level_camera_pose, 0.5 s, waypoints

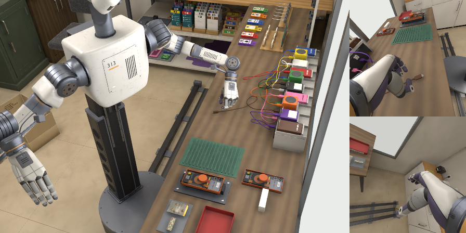R -456 865 685, 0 100 0, 67 0 -74, 96, tips 15 -12 123, 21 106 124, 4 106 125, -13 107 122, -28 104 102. L 159 1198 1410, -34 94 -4, -13 0 99, 11, tips 17 -29 106, 17 -66 108, 6 -43 74, -10 -40 66, -22 -39 60. Base. Camera 1237, -4 66 75, 100 6 0
R386716421500600500567500426096t500500500i500500500m500500500r500500500l500500500 L540800602466594496487500599011t500500500i500500500m500500500r500500500l500500500 B500500500

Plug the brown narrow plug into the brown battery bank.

L534810602466594497490500599011t499501500
